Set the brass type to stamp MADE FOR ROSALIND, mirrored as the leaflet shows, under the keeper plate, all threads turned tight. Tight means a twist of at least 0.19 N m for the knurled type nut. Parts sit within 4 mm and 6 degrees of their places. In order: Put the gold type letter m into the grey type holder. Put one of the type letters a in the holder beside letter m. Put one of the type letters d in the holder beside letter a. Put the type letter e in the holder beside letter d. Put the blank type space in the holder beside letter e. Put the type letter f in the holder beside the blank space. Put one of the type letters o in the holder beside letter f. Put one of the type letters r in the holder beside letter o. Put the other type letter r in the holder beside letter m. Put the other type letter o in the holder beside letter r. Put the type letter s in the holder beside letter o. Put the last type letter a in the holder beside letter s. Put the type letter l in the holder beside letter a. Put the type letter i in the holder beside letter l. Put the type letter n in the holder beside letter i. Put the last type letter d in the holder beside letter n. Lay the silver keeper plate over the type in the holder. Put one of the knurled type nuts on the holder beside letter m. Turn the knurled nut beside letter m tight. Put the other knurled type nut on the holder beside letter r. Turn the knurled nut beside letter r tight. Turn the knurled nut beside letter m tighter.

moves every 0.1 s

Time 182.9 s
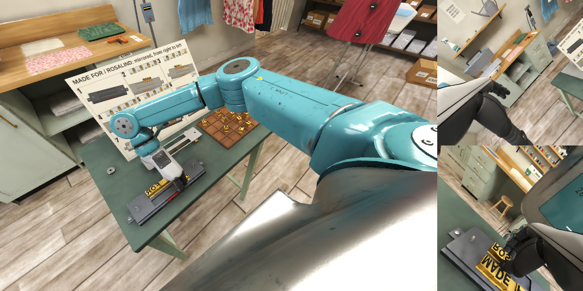C552 R467623307501600499573499431014t515532624i523561625m506560626e511555333 L363528262500600500563500422096t515512623i521394624m504394625e379529191 E462552

hold
R500501500t500504499i500497499m500498499
Rt500499500i500499500m500499500
Ri500501500m500501500
R499499501t500498500i500502500m500501500
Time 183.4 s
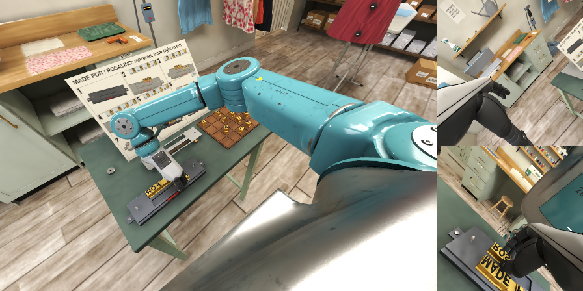C552 R467623307501600499573499431015t515531624i524562626m506562626e511555333 L363528262500600500563500422096t515512623i521394624m504394625e379529191 E462552

R499496501t500497500i500502500m500502500
R500492501t500499500i500499500m500499500e500492501
R502485502500501500500t500494500i500504499m500505499
R505481506500502500500t500495500
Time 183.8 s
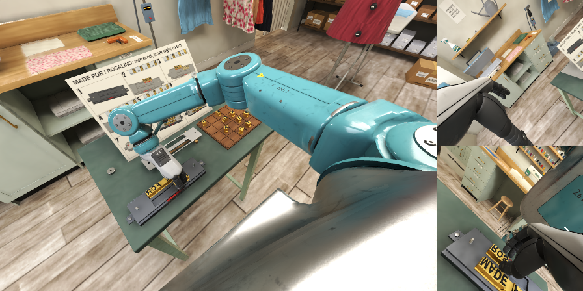C552 R467620307501600499572499431019t515529624i524563626m506563626e512552333 L363528262500600500562500422096t515512623i521394624m504394625e379530190 E462552

R512486517499505500500t500497500i500504500
R518494528499509500500
R524499537500511500500
R527500541500513500500e533495512
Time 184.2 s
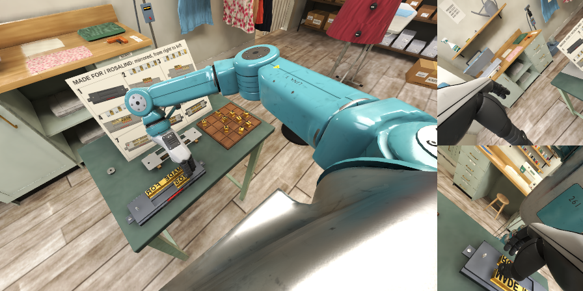C552 R474616318500600499564499423027t515526624i524567625m506568625e522551338 L363528262500600500562500422096t515512623i521394624m504394625e379530190 E462552

R528500542500513499500e532494510
R528500543501513499500e531497507
R529501543501513500500e528499506
R529501543500513500500e525498504
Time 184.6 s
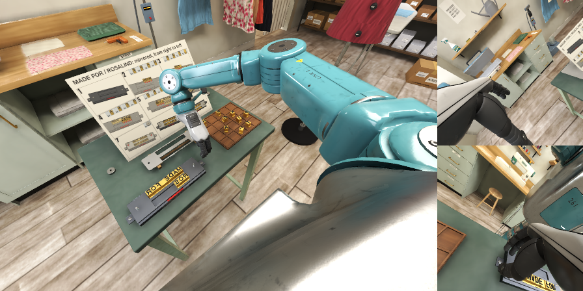C552 R486616337500600499547499412027t515526624i524567625m506568625e536549342 L363528262500600500562500422096t515512623i521394624m504394625e379530190 E462552

R528501543500513500500e520499502
R527500543501514500500e515500502
R528501543501514500500e511501501
R528501541501513500500e507502501
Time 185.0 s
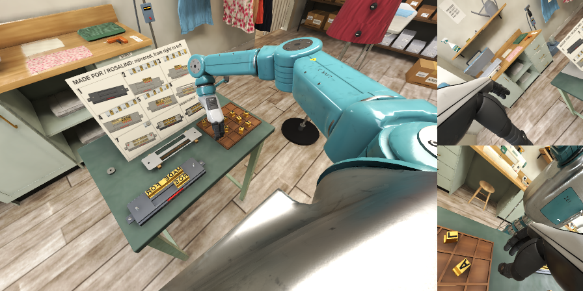C552 R498616356500600499528499404027t515526624i524567625m506568625e543549343 L363528262500600500563500422096t515512623i521394624m504394625e379530191 E462552

R523500535501511500500
R518500528501508499500
R510501517501505499500
R504502507
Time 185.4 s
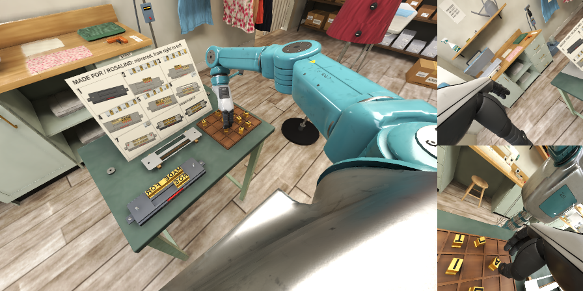C552 R506616369500600499515499401027t515526624i524567625m506568625e542550343 L363528262500600500563500422096t515512623i521394624m504394625e379530190 E462552

R501502502
R500503500
hold
hold
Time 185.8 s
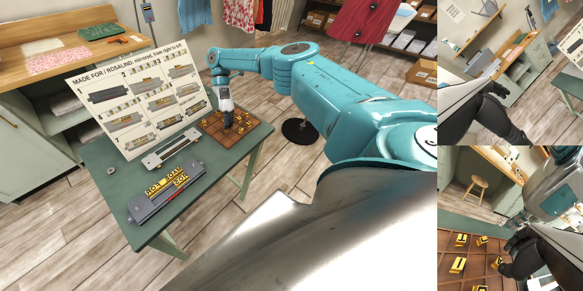C552 R506618369500600500515500401027t515526624i524567625m506568625e542551343 L363528262500600500563500422096t515512623i521394624m504394625e379530190 E462552

hold
R500503500
R500506500
R500511500
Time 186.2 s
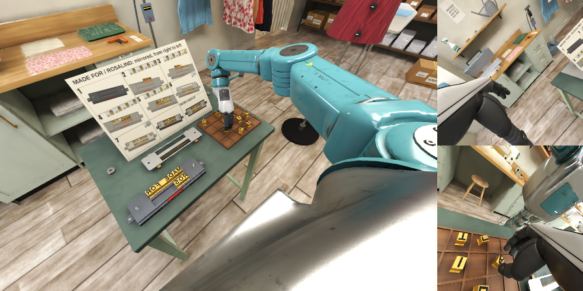C552 R506619369500600500515500401027t515526624i524567625m506568625e542551342 L363528262500600500563500422096t515512623i521394624m504394625e379530191 E462552

R500514500
R500513500500499500500
R499510501t500502500i500497500m500497500
R499507500t500504500i500495500m500495500
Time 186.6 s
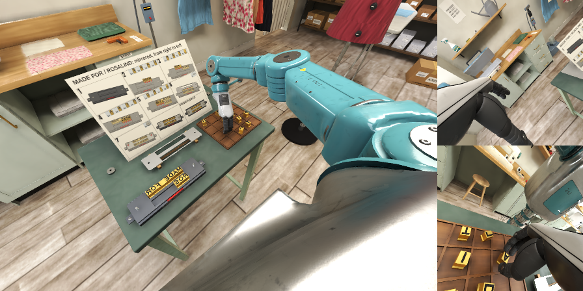C552 R506624369500600500516500401024t515527624i524566626m506566625e539555342 L363528262500600500563500422096t515512623i521394624m504394625e379530191 E462552

R500504500t500504500i500494500
Rt500504500i500494500m500495500
Rt500503500i500494500m500495500
Rt500501500i500499500m500495500
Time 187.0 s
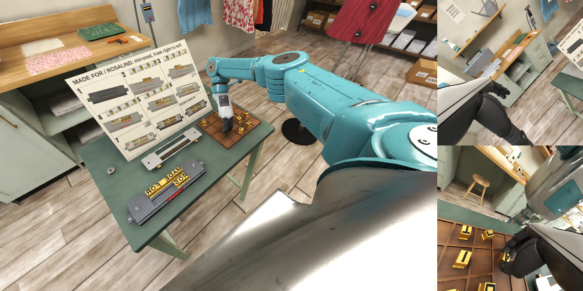C552 R506625369500600500516500401015t515530624i524560626m506560626e539555342 L363528262500600500563500422096t515512623i521394624m504394625e379530191 E462552

Ri500498499m500499500
Rt501505499i499497499m500499499
R500497500t501510497i499495498m500497498
R500492500t501511497i499494498m500496498
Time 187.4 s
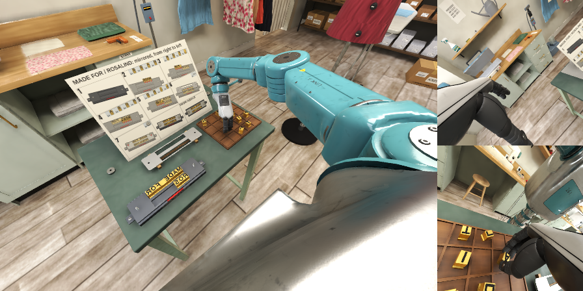C552 R506624369500600500516500401014t515531624i524559625m506560625e539555342 L363528262500600500563500422096t515512623i521394624m504394625e379530190 E462552

R500483499
R499478497500499500500m500495498
R493481489501497500500e510485503
R486489480501495500500
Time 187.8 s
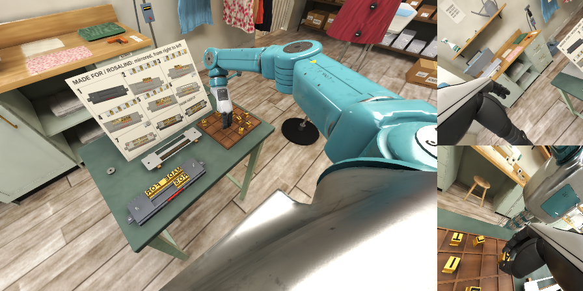C552 R504617366500600501519501402014t515531624i524559625m507560625e543550343 L363528262500600500562500422096t515512623i521394624m504394625e379530190 E462552

R480495469501492501500
R475499462502490501500
R473500459502488501500e496496500
R472500458502488501500e489496500
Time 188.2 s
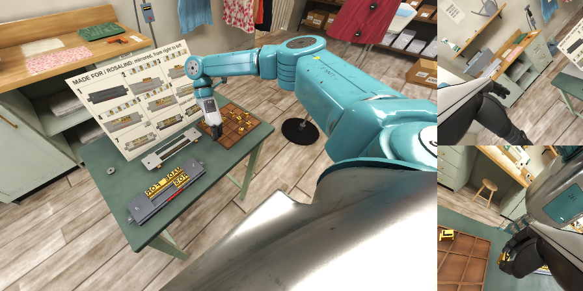C552 R493616349498600504534505406014t515531624i524559625m507560625e544548343 L363528262500600500563500422096t515512623i521394624m504394625e379530190 E462552

R472500457502489501500e487498499
R472499457502489501500e481500499
R472499458502488501500e477500497
R472500458501488502500e474501496
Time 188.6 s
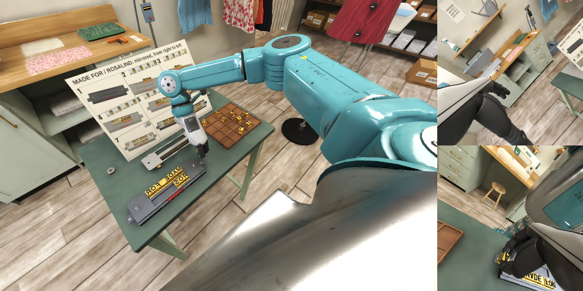C552 R481616331496600508550509414014t515531624i524559625m507560625e536548342 L363528262500600500562500422096t515512623i521394624m504394625e379530190 E462552

R472500458501489502500e471501494
R473501458502489502500e469501493
R473500458502488502500
R474500460501489502500
